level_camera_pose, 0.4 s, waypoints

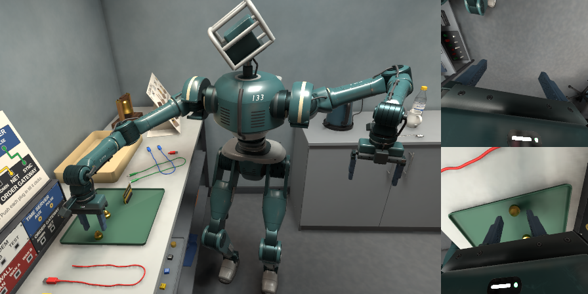R -454 694 729, 1 100 -1, -100 1 8, 50. L 438 533 728, 0 100 0, 95 0 -32, 110. Base. Camera 750, -2 49 87, 100 4 0
R387673432501600499400501508050 L610633432500600500595500468110 B500500500

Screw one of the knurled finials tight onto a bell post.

R387682432501600499400501507050
